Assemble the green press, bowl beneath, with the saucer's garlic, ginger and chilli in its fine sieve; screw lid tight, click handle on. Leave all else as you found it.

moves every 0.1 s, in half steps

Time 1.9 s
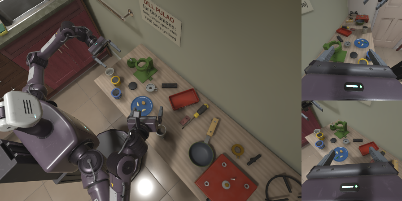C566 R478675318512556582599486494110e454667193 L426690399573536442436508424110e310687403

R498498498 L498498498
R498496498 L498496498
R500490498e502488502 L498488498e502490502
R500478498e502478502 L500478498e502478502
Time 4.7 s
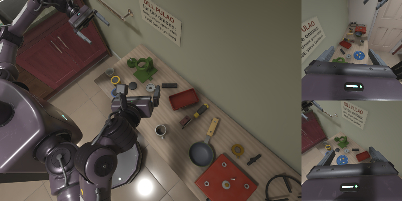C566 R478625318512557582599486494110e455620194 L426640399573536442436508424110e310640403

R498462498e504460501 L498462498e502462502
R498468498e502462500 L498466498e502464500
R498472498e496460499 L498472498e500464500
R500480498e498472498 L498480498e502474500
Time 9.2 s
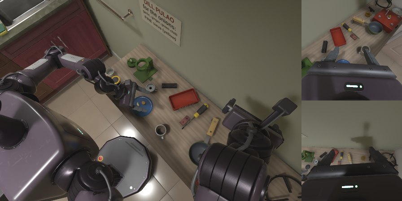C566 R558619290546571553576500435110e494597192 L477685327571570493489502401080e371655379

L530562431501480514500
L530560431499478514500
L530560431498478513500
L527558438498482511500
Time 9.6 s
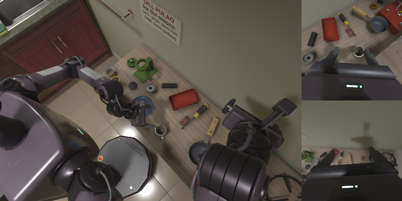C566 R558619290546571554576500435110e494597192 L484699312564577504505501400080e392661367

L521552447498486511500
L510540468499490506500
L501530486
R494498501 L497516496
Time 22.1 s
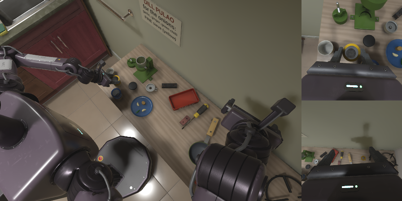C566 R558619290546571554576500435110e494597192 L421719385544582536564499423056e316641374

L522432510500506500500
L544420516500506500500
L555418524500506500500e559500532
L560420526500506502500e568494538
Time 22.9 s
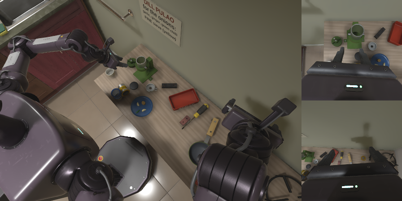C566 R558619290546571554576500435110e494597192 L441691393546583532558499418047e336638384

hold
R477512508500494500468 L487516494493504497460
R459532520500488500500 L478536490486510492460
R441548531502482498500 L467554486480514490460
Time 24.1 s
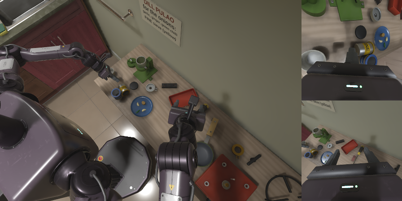C566 R517654313519569570597500475078e494605189 L424727384552583481534459415000e320642376

R420566539502474500500 L503546485
R420564539502474500500 L506530487
R420564539502474500500 L506512487
R418566540502474500500 L506502487
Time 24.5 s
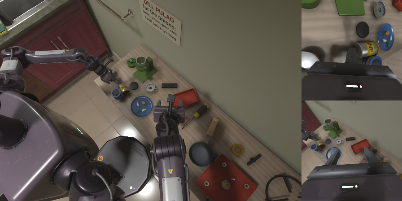C566 R500668322504568573600499495078e502612195 L425733381552583481534459415000e322646376

R419566537502476502500 L506500487
R420564539502476502500 L508498486
R420566539502474500500 L507498484
R419566537502474500500 L508498486
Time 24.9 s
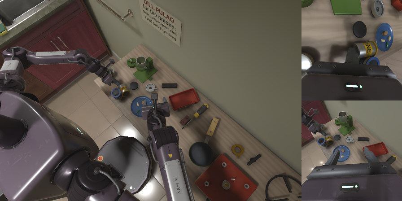C566 R482684332490567574599500514078e510629206 L427733379552583481535460415000e323646376

R421564537502474500500 L508498486
R419564537502474500500 L507498484
R419566537502476502500 L505500485
R419564537502476502500 L506500487
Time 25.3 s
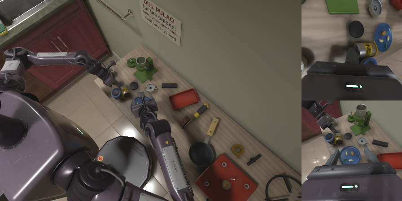C566 R464699340475565571594500533078e511647219 L429733376552583481535460415000e324647376

R421564537502474500500e490566565 L506498487
R421566535502474500500 L504498491
R423564535502476502500
R433566535500482502500
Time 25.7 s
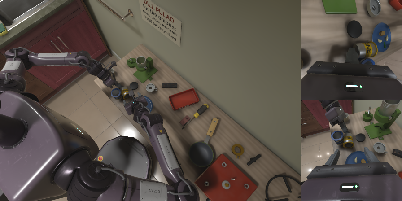C566 R447713349462564566586500550078e507662233 L430733375552583481535459415000e324648376

R449564534500488500500
R468550526500494500500
R484532515500498500500
R494516503
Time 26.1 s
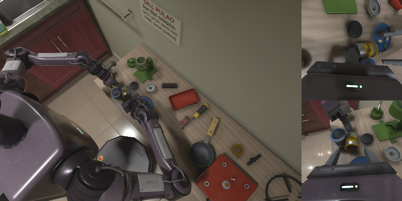C566 R441724355459565564584500554078e502669242 L430733375552583481535459415000e324648376

hold
hold
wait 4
R502498498
R504498497 L501498496
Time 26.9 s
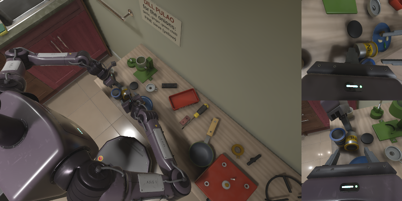C566 R441724355459565564584500554078e502669242 L430733375552583481535459415000e324648376

hold
hold
hold
R495510505502502500500 L488486514
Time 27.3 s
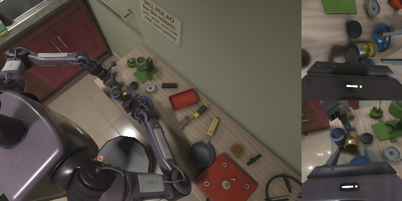C566 R442724355459564565584500554078e502669241 L429733375552583481534459415000e324648376

R490520512502504500500 L479472530500500498500
R486524515500504500500 L476458537504494491500
R487524517500504500500 L476454537510488486540
R486522515500504500500 L475464531513486481540
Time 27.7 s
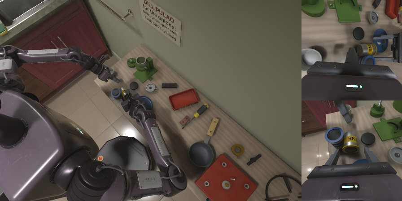C566 R439730359461564566586500551078e499673244 L424724384559580488537461416000e317641374

R490518510500504500469 L478474526518482478540
R496510503 L478482526521480480540
R500502498 L475486527523480481540
L473490529526480485540
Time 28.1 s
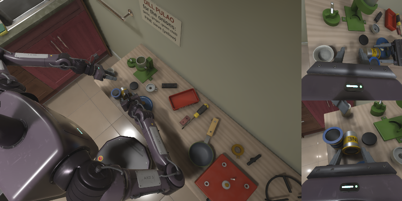C566 R438732360462564566587500550056e498674246 L419721390570570510544469416051e307634369

L471490530528480487534
L471492530528478489500
L469492532529478491500
L469492530528478495500
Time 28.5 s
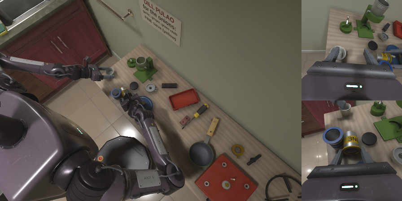C566 R438732360462564566587500550055e498674246 L412719398571560536555483419078e303630366

L471494528528478497500
L472498526526480499500
L474502523525482502500
L483508517518486501500
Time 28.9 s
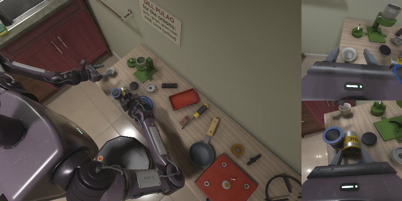C566 R438732360462564566587500550055e498674246 L406720403565552556567498426078e303633365

L489514506510492500500
L496508501
L500502498
hold
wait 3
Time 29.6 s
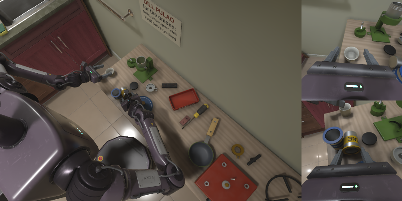C566 R438732360462564566587500550055e498674246 L405722404563550559568500427078e304636365

hold
hold
R509484496499504504500
R517468495496508509500
R520458496492514514500
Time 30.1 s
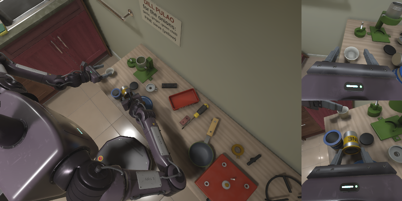C566 R440727360462564566589505546055e499673245 L405722404563550559568500427078e304636365

R518458499487518517500 L501498496
R513460502484522521500
R509464504484524523500
R507466505484524523500 L500498498
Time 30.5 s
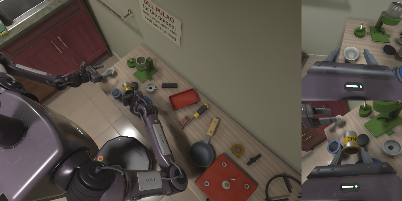C566 R443719360463566565593525528055e500672245 L405722404563550559568500427078e304636365

R507466503484524523500
R509466502484526521500
R509466504484526521500
R505468507484526523500
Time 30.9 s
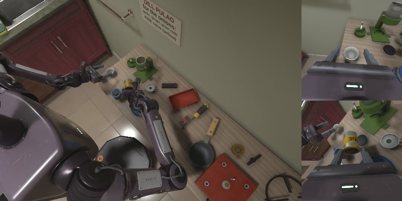C566 R445712362464568564590543506055e500672248 L405722404563550559568500427078e304636365

R506468509484526523500
R506468511484526521500
R506468511484526521500
R505470513484526521500
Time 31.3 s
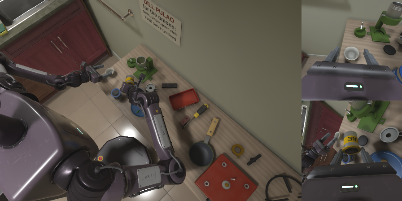C566 R446705365465570562580557482055e499672253 L405722404563550559568500427078e304636365

R505470513484526521500
R505470513484526521500
R505470515484526523500
R505470515484528521500
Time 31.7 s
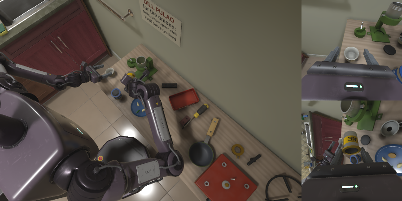C566 R447699369465572560564565459055e498672260 L405722404563550559568500427078e304636365

R505470515486528521500
R505470515486528521500
R505474515484528521500
R507474517483528519500
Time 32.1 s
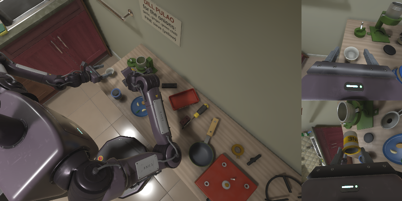C566 R448693373466574559542568439055e496670267 L405722404563550559568500427078e304636365

R507474515485526519500e506476533
R507474517486528521500e513468528
R507476517486528521500e517462527
R507478517486528521500e519458527
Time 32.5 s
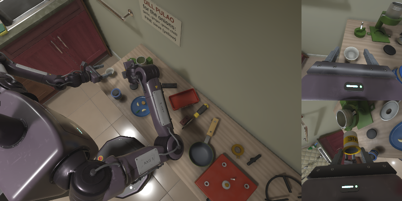C566 R449688378467575557517564425055e498664274 L405722404563550559568500427078e304636365

R509478517485528519500e513462528
R510480519485528519500e511462526
R508480519485530519500e507466527
R510482519485530519500e507466525
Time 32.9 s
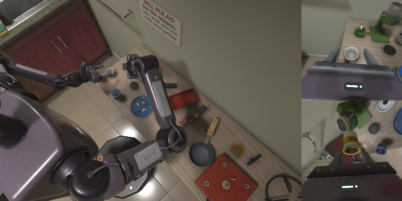C566 R451684382468577556490555417055e501656279 L405722404563550559568500427078e304636365

R510484519486528521500e502470524
R510484521485528519500e498474525
R510486521485530519500e498470525
R512488522487530519500e496474523
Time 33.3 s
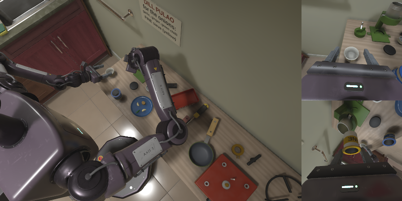C566 R454681388469578554463542417055e502649285 L405721404563550559568500427078e304636365

R512490522487530519500
R512492522485530519500
R515492524487530517500e493472526
R517496525487530517500e494470523
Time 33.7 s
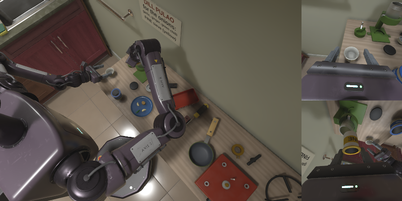C566 R457680394470580552440527425055e500645289 L405722404563550559568500427078e304636365

R517498525487530517500
R515500526487530517500
R515500526487530519500
R517500523487528517500
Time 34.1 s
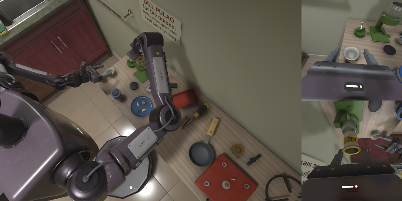C566 R460680400471581550421509439055e496642295 L405722404563550559568500427078e304636365

R514502520488526514500
R509506515494520509500
R507510507497512507500
R504508501
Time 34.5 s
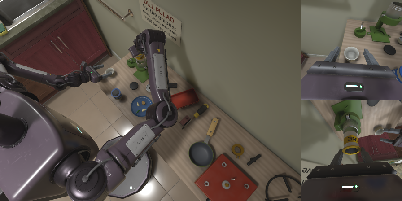C566 R462682404471582550414500450055e493641298 L405722404563550559568500427078e304636365

hold
R501498496500500500500
hold
hold
R499498496
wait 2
R499506496500500502500
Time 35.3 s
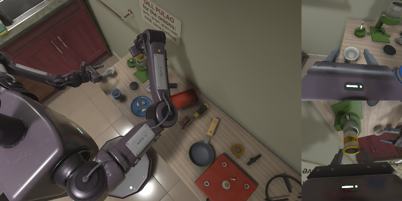C566 R462683404471582550414500450055e493641298 L405722404563550559568500427078e304636365

R499512494501500504500
R501514496501500504500
R501512496
R499512496
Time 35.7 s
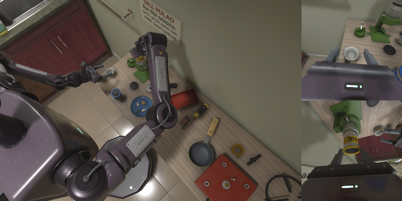C566 R462686404469581550414498450055e493643297 L405722404563550559568500427078e304636365

R499508496
R499504496
hold
hold
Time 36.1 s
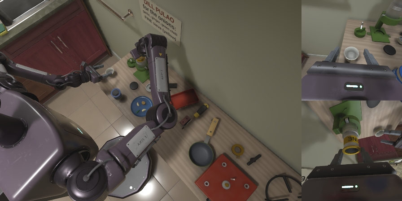C566 R462687404469581550414498450055e493644297 L405722404563550559568500427078e304636365

hold
hold
R501514496
R501534496
R499544496
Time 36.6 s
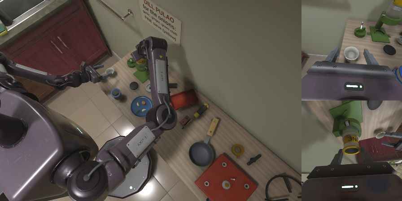C566 R462693404469581550414498449055e493646296 L405722404563550559568500427078e304636365

R499542496
R499532496
R499522496
R501508496
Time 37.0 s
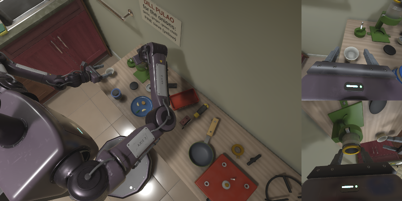C566 R462699404469581550414498449055e492649295 L405722404563550559568500427078e304636365

hold
hold
hold
R499502496500500500512
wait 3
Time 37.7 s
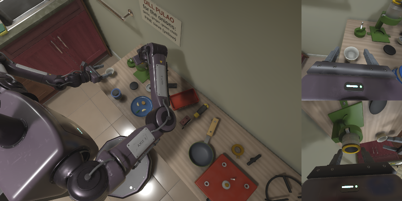C566 R462699404469581550414499449067e492649295 L405722404563550559568500427078e304636365

R500498498
hold
R505488493502498498500 L506500501
R511472484504494491500 L516508509500498500500
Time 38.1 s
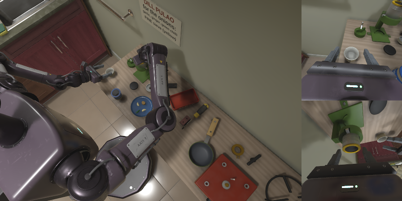C566 R463699403470581550414499449067e492649295 L406722405563550559568500427078e304637365

R530470464509490482500 L517520513
R553480437512486475500 L509534506
R568490416513482473500 L504536497e518526507
R571492412511482473500 L501528494
